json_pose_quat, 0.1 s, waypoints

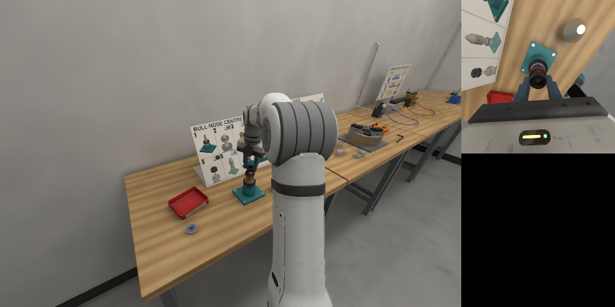R 593 -99 157, 0 0 -100, -70 -72 0, 33. Camera 12 129 608, 82 -20 -53, -24 -97 0
{"arm": {"position": [0.593, -0.099, 0.157], "rotation": [0.000, 0.926, -0.377, -0.002], "gripper": 0.033}}

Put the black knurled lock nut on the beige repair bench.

{"arm": {"position": [0.589, -0.100, 0.174], "rotation": [0.000, 0.906, -0.424, -0.001], "gripper": 0.001}}
